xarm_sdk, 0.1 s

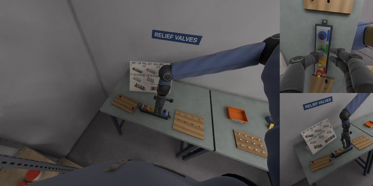R 580 -89 105, 3 0 -100, -98 20 -3, 17, tips 0 -20 176, 15 20 178, -15 20 178. Base. Camera 132 3 825, 64 8 -77, 12 -99 0
arm.set_servo_cartesian([579.9, -89.3, 105.4, -178.4, 0.2, -101.4])
arm.set_gripper_position(95)
arm.move_thumb(0.0, -19.7, 175.8)
arm.move_index(15.2, 19.9, 178.3)
arm.move_middle(-15.2, 19.8, 178.2)
base.move(0.0, 0.0, 0.0)

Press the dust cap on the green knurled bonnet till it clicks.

arm.set_servo_cartesian([581.9, -80.1, 110.0, -179.7, 0.3, -101.2])
arm.set_gripper_position(116)
arm.move_thumb(0.0, -23.3, 178.2)
arm.move_index(15.2, 20.3, 178.4)
arm.move_middle(-15.2, 19.9, 178.1)
